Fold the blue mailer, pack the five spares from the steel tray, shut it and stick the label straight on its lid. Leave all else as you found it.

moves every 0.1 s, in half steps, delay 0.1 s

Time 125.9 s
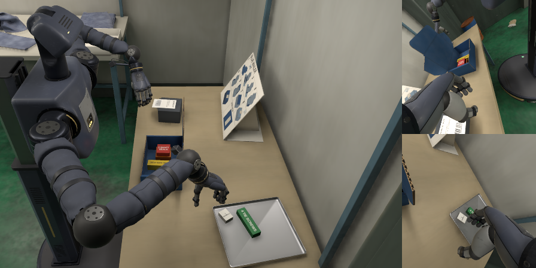C539 R517717428494599487585512552063t515508624i521586625m504586625r487587622l474583611e449659360 L436718574500600500458500591034t515477624i521428625m504429625r488428622l472426609e355648613

R615544513515508487500l499503499e551526545
R614544507512512493500l499504499
R606548501508516501500l499506499
R584554499506516502500
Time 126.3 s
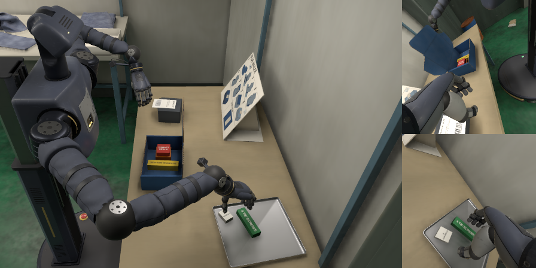C539 R542726430502600498588499548063t515508624i521586625m504586625r487587622l474581611e459664369 L436718574500600500458500591034t515477624i521428625m504429625r488428622l472426609e355648612

R546558503
R516550505l499504499
R502526504500500500500l499504499
Rl499504499
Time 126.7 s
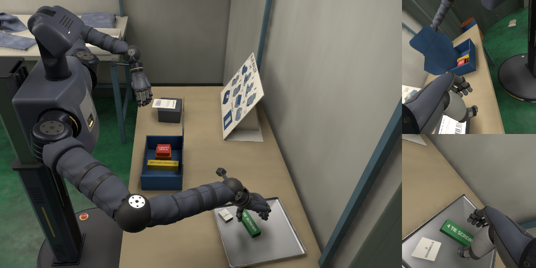C539 R554738429500600500591500542063t515508624i521586625m504586625r487587622l473586610e465671377 L436718574500600500458500591034t515477624i521428625m504429625r488428622l472426609e355648612

R500500504
hold
hold
hold
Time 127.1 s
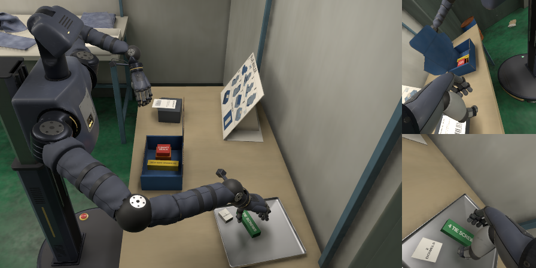C539 R554739430500600500591500542063t515508624i521586625m504586625r487587622l472590609e466671378 L436718574500600500458500591034t515477624i521428625m504429625r488428622l472426609e355648612

R500498502
hold
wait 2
R502514502498502506500t500505500i500496500m500495500r500495500l500496500
R502526502495504512500
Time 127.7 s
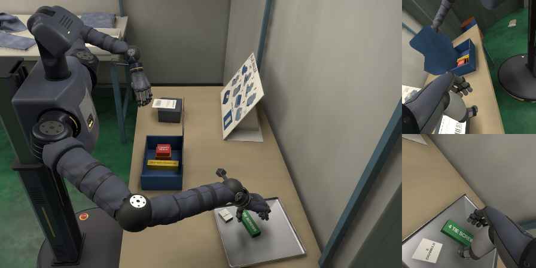C539 R554738430500600500591500542063t515508624i521586625m504586625r487587622l472590609e466671378 L436718574500600500458500591034t515477624i521428625m504429625r488428622l472426609e355648612

R502536502495502512500i500495500m500495500r500495500l500496500
R502534500t500504500i500495500m500495500r500495500l500495500
R500522500t500504500i500495500m500495500r500495500l500495500
Rt500504500i500495500m500495500r500495500l500495500
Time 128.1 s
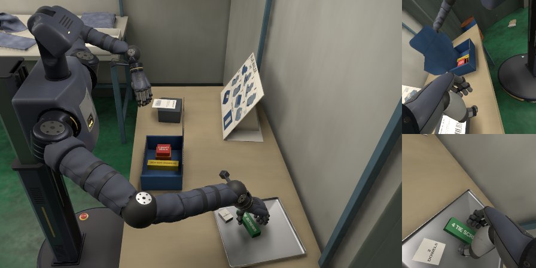C539 R554745430493600497591507541052t515513624i521580626m504580625r487580622l472584609e468674383 L436718574500600500458500591034t515477624i521428625m504429625r488428622l472426609e355648612

R500500500t500504500i500495500m500495500r500495500l500495500
Rt500504500i500495500m500495500r500495500l500495500
Rt500504500i500495500m500495500r500495500l500495500
Rt500504500i500495500m500495500r500495500l500495500
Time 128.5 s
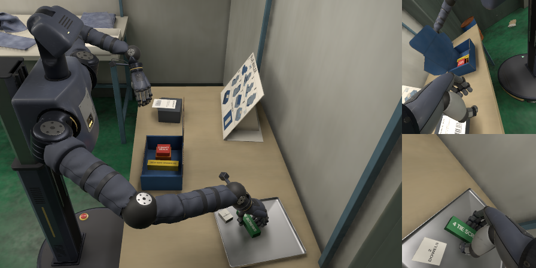C539 R554746430494600497591507541040t515518625i521573626m504573625r487574622l472577609e468674383 L436718574500600500458500591034t515477624i521428625m504429625r488428622l472426609e355648612

Rt500505500i500494500m500495500r500495500l500495500
Rt500505500i500494500m500495500r500495500l500495500
Rt500501500i500499500m500499500r500494500l500494500
Rt501512497i500494498m500498499r500497499l500495500
